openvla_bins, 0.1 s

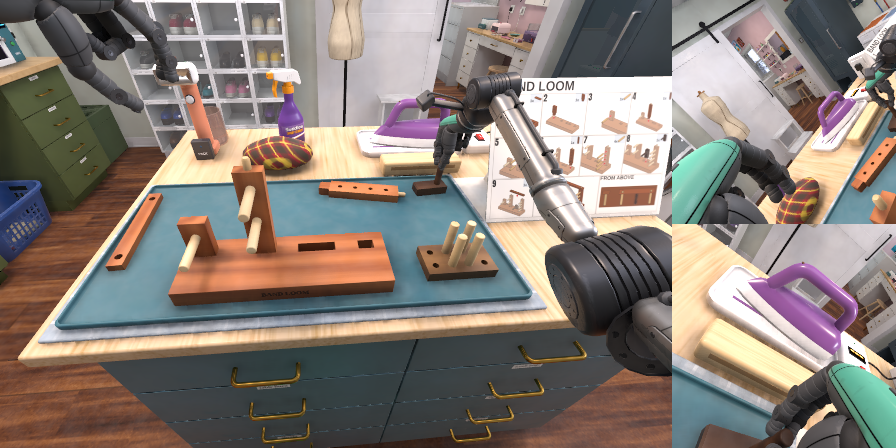R 247 -146 688, -1 73 68, 8 -68 73, 5, tips 16 35 124, 23 54 125, 6 57 125, -10 40 63, -21 39 57. L -215 -160 337, 21 46 86, -47 82 -33, 37, tips 15 -21 124, 23 -72 126, 7 -73 125, -10 -40 66, -21 -39 60. Base. Head -4 33. Camera 418, 1 -76 -65

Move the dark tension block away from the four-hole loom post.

127 126 125 128 128 128 0 128 128 128 128 128 128 128 128 128 128 128 128 128 129 127 128 128 128 128 128 128 99 128 128 128 128 128 128 128 128 128 128 128 128 128 128 128 128 128 128 128 128
